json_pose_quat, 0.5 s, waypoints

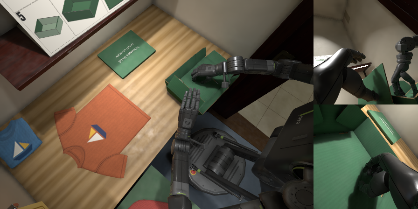R 446 -130 16, 3 2 -100, 93 38 3, 25, tips 17 31 122, 20 71 125, 4 71 125, -12 73 122, -28 75 110. L 400 54 151, 45 -85 -26, -12 23 -97, 96, tips 15 8 123, 21 -106 124, 4 -106 125, -13 -107 122, -28 -105 102. Base. Camera 368 413 857, 19 -31 -93, -76 -64 6
{"right": {"position": [0.446, -0.130, 0.016], "rotation": [0.006, 0.559, 0.829, 0.015], "gripper": 0.025, "thumb": [0.017, 0.031, 0.122], "index": [0.020, 0.071, 0.125], "middle": [0.004, 0.071, 0.125], "ring": [-0.012, 0.073, 0.122], "little": [-0.028, 0.075, 0.110]}, "left": {"position": [0.400, 0.054, 0.151], "rotation": [0.147, -0.193, 0.769, -0.591], "gripper": 0.096, "thumb": [0.015, 0.008, 0.123], "index": [0.021, -0.106, 0.124], "middle": [0.004, -0.106, 0.125], "ring": [-0.013, -0.107, 0.122], "little": [-0.028, -0.105, 0.102]}, "base": [0.000, 0.000, 0.000]}

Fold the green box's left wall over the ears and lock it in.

{"right": {"position": [0.440, -0.132, 0.000], "rotation": [-0.002, 0.558, 0.830, -0.001], "gripper": 0.034, "thumb": [0.015, 0.022, 0.124], "index": [0.021, 0.071, 0.125], "middle": [0.004, 0.072, 0.125], "ring": [-0.012, 0.074, 0.122], "little": [-0.027, 0.076, 0.109]}, "left": {"position": [0.409, 0.033, 0.156], "rotation": [0.146, -0.175, 0.752, -0.618], "thumb": [0.017, 0.008, 0.123]}}
